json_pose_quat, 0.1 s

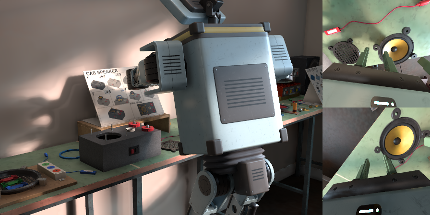R 372 -265 120, 0 0 -100, 31 95 0, 40. L 397 -110 114, 0 0 -100, -20 -98 0, 41. Base. Camera -1195 875 576, 87 -45 -22, -46 -89 0
{"right": {"position": [0.372, -0.265, 0.120], "rotation": [0.001, -0.159, -0.987, 0.001], "gripper": 0.040}, "left": {"position": [0.397, -0.110, 0.114], "rotation": [0.000, -0.995, 0.099, -0.001], "gripper": 0.041}, "base": [0.000, 0.000, 0.000]}

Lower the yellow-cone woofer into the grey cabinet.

{"right": {"position": [0.366, -0.256, 0.117], "rotation": [0.001, -0.107, -0.994, 0.001]}}
